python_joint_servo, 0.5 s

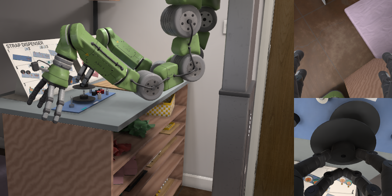R joints -15 15 33 79 139 122 45, 636 -41 100, 45 15 -88, -31 95 0, 35, tips 18 -25 147, 18 27 146, -18 5 146, -18 -7 146. L joints 45 -13 70 73 131 134 -128, 425 542 132, 30 29 -91, 82 -57 8, 126, tips 18 74 147, 18 -74 147, -18 -74 147, -18 74 147. Torso joints 669. Base. Camera -258 1430 449, 34 -91 -24, -93 -36 3
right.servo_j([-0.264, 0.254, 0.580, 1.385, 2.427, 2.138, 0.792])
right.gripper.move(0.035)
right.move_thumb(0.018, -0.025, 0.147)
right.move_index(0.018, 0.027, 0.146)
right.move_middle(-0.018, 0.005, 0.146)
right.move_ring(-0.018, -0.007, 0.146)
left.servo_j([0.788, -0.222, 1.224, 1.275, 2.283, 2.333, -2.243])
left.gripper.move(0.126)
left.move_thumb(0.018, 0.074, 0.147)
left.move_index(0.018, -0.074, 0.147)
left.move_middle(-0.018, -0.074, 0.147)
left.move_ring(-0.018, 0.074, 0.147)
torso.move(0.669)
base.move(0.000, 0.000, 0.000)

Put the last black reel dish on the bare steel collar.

right.servo_j([-0.366, 0.313, 0.579, 1.337, 2.423, 2.156, 0.778])
right.gripper.move(0.020)
right.move_thumb(0.018, -0.018, 0.145)
right.move_index(0.018, 0.016, 0.144)
right.move_middle(-0.018, -0.005, 0.142)
right.move_ring(-0.018, 0.003, 0.142)
